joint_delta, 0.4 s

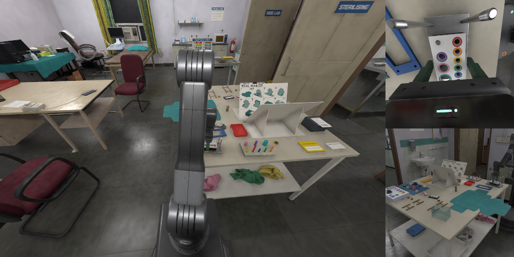R joints 10 39 96 0 45 87, 496 -143 53, -1 0 -100, -99 12 1, 79. Torso joints 443. Base. Head -4 40. Camera -83 -7 674, 76 -5 -64, -7 -100 0

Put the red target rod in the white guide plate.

R500445483500571500500 B500500500 E501500
